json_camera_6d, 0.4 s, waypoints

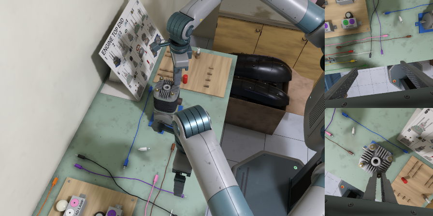R 55 -108 1156, -1 58 82, -14 -81 57, 12. L 64 184 879, 0 58 82, 28 -78 55, 128. Base. Camera 1924, 0 -58 -82
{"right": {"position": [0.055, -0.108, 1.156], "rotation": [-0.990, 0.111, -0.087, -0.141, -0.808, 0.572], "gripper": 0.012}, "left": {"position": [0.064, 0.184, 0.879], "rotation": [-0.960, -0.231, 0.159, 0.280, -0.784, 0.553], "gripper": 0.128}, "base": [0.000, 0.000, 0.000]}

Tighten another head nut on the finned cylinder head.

{"right": {"position": [0.056, -0.108, 1.156], "rotation": [-1.000, -0.024, 0.013, 0.027, -0.816, 0.577], "gripper": 0.000}, "left": {"position": [0.064, 0.183, 0.879], "rotation": [-0.960, -0.231, 0.158, 0.280, -0.784, 0.553], "gripper": 0.128}, "base": [0.000, 0.000, 0.000]}
